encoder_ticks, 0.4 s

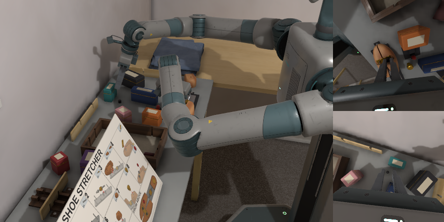R joints 73 48 -68 90 -114 87 44, 729 -364 94, 29 -3 -96, -11 -99 0, 28. L joints 71 -2 -77 90 80 -86 148, 478 -216 57, -17 -29 -94, 86 -50 0, 12. Torso joints 677. Base. Camera 587 1065 905, -4 -83 -55, -100 4 2
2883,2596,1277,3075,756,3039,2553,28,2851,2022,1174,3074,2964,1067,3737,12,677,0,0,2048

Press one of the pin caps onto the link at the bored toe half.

2882,2595,1277,3071,757,3038,2551,28,2842,2021,1169,3068,2957,1074,3730,0,676,0,0,2048
